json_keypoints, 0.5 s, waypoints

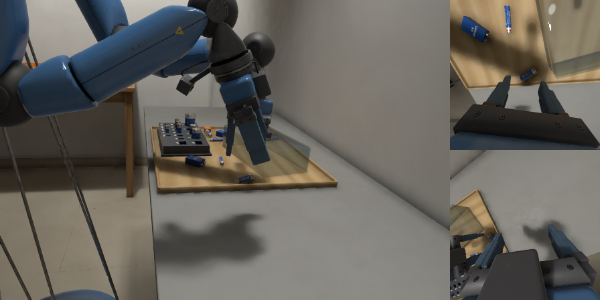R 472 -221 938, 42 -1 -91, -29 -95 -12, 94. L 503 -41 857, -7 -9 -99, 95 -29 -4, 58. Base. Camera 272 -781 1121, 23 92 -32, 97 -22 7
{"right": {"points": [422.0, -220.0, 1047.4, 488.2, -166.9, 945.1, 455.5, -275.3, 931.3]}, "left": {"points": [511.1, -30.1, 976.1, 539.9, -52.6, 855.3, 465.3, -29.6, 858.5]}, "base": [0.0, 0.0, 0.000]}

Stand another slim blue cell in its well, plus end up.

{"right": {"points": [422.0, -219.8, 1047.4, 488.2, -166.8, 945.1, 455.5, -275.1, 931.3]}, "left": {"points": [543.5, -23.9, 969.4, 539.7, -72.7, 853.1, 495.2, -8.5, 853.8]}, "base": [0.0, -0.2, 0.000]}
